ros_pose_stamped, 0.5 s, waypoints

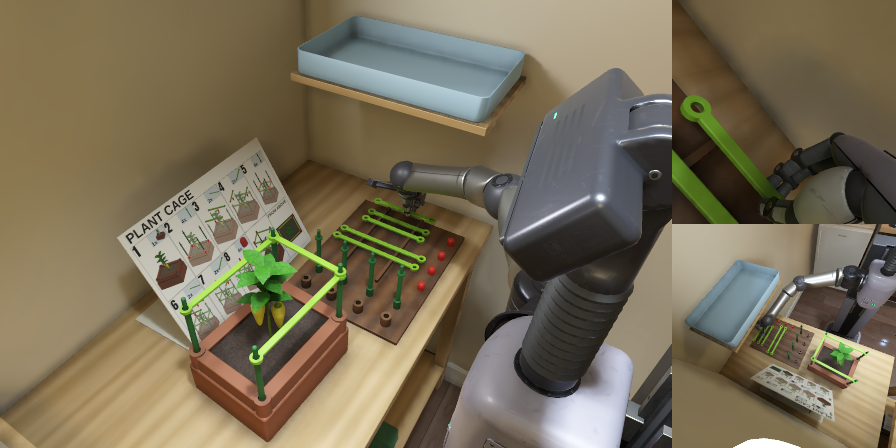R 459 -617 805, 0 0 -100, 0 -100 0, 6, tips 12 30 105, 19 50 105, 6 49 105, -8 29 53. Base. Camera 87 392 1657, 39 -65 -65, -85 -52 1
pose: {position: {x: 0.4586, y: -0.6167, z: 0.8051}, orientation: {x: -1.000, y: -0.002, z: 0.002, w: 0.001}}
gripper: {position: 0.0063}
thumb: {thumb_x: 0.0124, thumb_y: 0.0305, thumb_z: 0.1047}
index: {index_x: 0.0189, index_y: 0.0495, index_z: 0.1051}
middle: {middle_x: 0.0060, middle_y: 0.0493, middle_z: 0.1051}
ring: {ring_x: -0.0082, ring_y: 0.0290, ring_z: 0.0531}
base: {forward: 0.0000, left: 0.0000, turn_left: 0.000}

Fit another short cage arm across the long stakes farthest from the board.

pose: {position: {x: 0.4695, y: -0.4967, z: 0.8939}, orientation: {x: -0.959, y: -0.283, z: -0.001, w: -0.004}}
gripper: {position: 0.0000}
thumb: {thumb_x: 0.0154, thumb_y: 0.0559, thumb_z: 0.0932}
index: {index_x: 0.0173, index_y: 0.0372, index_z: 0.1003}
middle: {middle_x: 0.0042, middle_y: 0.0372, middle_z: 0.0994}
ring: {ring_x: -0.0082, ring_y: 0.0289, ring_z: 0.0531}
